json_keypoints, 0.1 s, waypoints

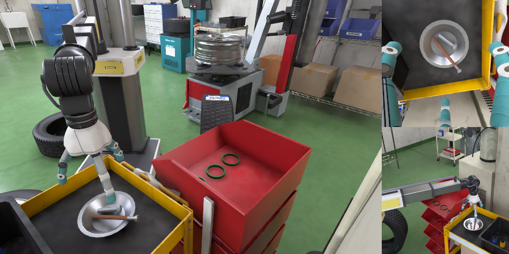R 770 288 209, 0 0 -100, -17 99 0, 142, tips 0 -82 147, 71 41 147, -71 41 147. Camera 1159 521 581, -86 -2 -51, -3 100 0
{"arm": {"points": [769.5, 287.3, 329.4, 783.8, 207.9, 209.2, 756.1, 367.6, 209.7], "thumb": [0.0, -81.9, 146.5], "index": [70.7, 40.6, 146.6], "middle": [-71.3, 41.0, 146.6]}}

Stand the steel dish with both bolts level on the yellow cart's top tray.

{"done": true}
